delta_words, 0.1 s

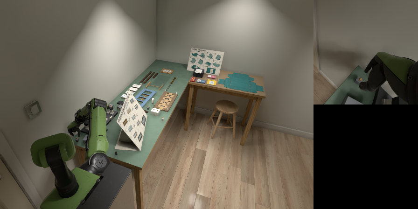R -587 1007 1043, 5 100 0, -98 5 17, 20, tips 15 22 125, 15 71 125, 6 43 74, -10 40 66. Base. Camera 1072, 1 57 82, 100 -2 0

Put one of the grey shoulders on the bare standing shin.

R down 4 away 2 tipaway 0 close 1t500500500i500500500m500500500r500500500 B500500500
